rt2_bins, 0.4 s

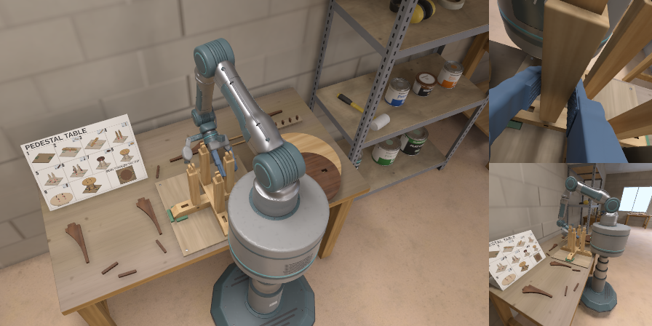R 305 67 912, -85 0 -53, 0 100 0, 33. Base. Camera -608 450 2247, 55 -28 -79, -43 -90 2

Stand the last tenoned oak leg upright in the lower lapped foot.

0 128 128 127 128 129 128 118 128 128 128
